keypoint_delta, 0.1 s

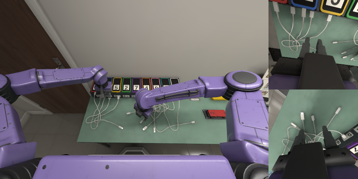R 49 597 224, 0 100 0, -76 0 64, 52. L -183 585 357, 0 100 -1, 100 0 -1, 22. Base. Head 0 55. Camera 1537, 0 82 57, 100 0 0

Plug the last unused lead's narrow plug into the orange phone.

R503550502500500500500500500 L500500500 B500500500
